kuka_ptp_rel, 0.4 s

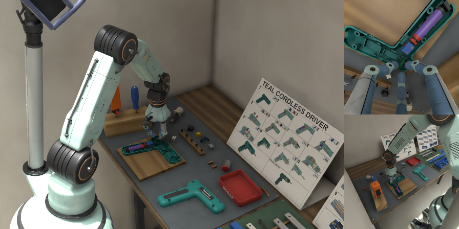R joints -27 22 114 -7 36 -57, 378 202 51, 1 1 -100, 2 100 1, 19, tips 0 -18 147, 15 9 147, -15 9 146. Torso joints 256. Base. Camera -339 -1124 1263, 41 69 -59, 86 -51 0

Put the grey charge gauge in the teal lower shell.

PTP_REL {A1 4.03, A2 -0.03, A3 -3.35, A4 1.56, A5 2.87, A6 18.71}
GRIP(19.0)
